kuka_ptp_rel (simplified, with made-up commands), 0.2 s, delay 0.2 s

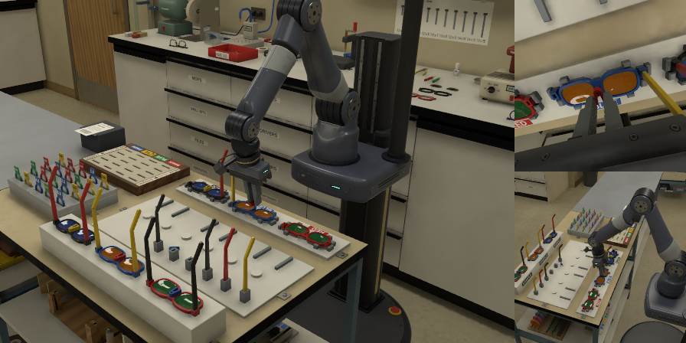R joints 0 40 95 1 57 -2, 443 0 47, -20 1 -98, 1 -100 -1, 13. Torso joints 540. Base. Camera 1452 892 730, -69 -60 -41, -66 75 1

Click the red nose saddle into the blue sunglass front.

PTP_REL {A1 -0.11, A2 0.71, A3 0.34, A4 -0.08, A5 -1.06, A6 -0.35}
GRIP(8.5)
